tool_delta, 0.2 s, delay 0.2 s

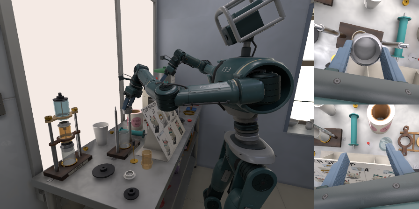R 24 146 1141, -57 82 5, 8 0 100, 66. L -160 247 899, -39 91 14, 35 0 94, 50. Base. Camera 508, 0 26 97, 100 0 0

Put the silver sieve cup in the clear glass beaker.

R500500500 L478504556500501500494 B500500500
